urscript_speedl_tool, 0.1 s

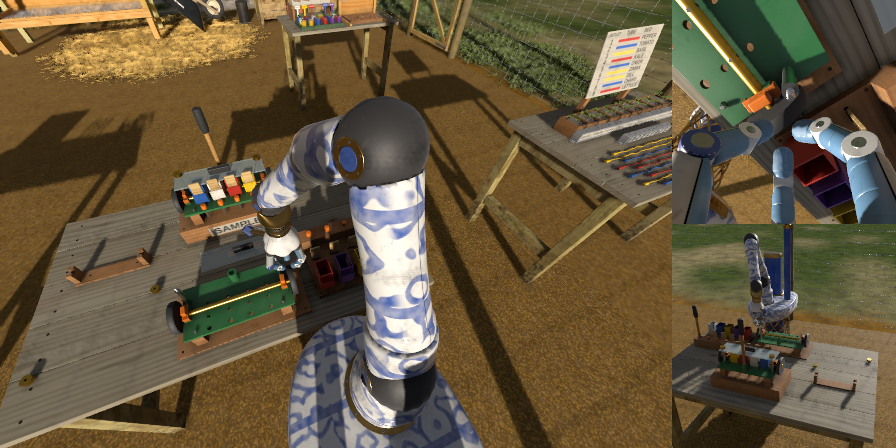R -135 630 386, 0 100 0, 70 0 71, 19, tips 0 -19 147, 15 8 146, -15 8 147. Base. Camera 784, 0 77 64, 100 0 0

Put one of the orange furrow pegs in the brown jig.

speedl(in_tool([0.031, 0.135, 0.011, -0.04, 0.03, -1.51]), a=5)
rq_move(196)
set_thumb([0.000, 0.000, 0.000])
set_index([-0.012, -0.003, -0.001])
set_middle([0.000, 0.000, 0.000])
set_base([0.000, 0.000, 0.00])
